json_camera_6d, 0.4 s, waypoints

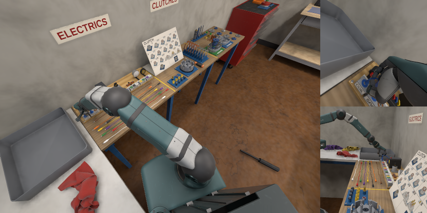R -518 47 852, -11 52 84, -85 -49 19, 0, tips 18 36 107, 18 57 109, 6 44 68. Base. Camera 1629, 0 -59 -81
{"arm": {"position": [-0.518, 0.047, 0.852], "rotation": [-0.510, 0.698, -0.502, -0.852, -0.488, 0.188], "gripper": 0.000, "thumb": [0.018, 0.036, 0.107], "index": [0.018, 0.057, 0.109], "middle": [0.006, 0.044, 0.068]}, "base": [0.000, 0.000, 0.000]}

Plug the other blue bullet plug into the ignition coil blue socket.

{"arm": {"position": [-0.519, 0.049, 0.853], "rotation": [-0.507, 0.697, -0.506, -0.854, -0.487, 0.185], "gripper": 0.000, "thumb": [0.022, 0.063, 0.085], "index": [0.025, 0.029, 0.086], "middle": [0.006, 0.044, 0.064]}, "base": [0.000, 0.000, 0.000]}
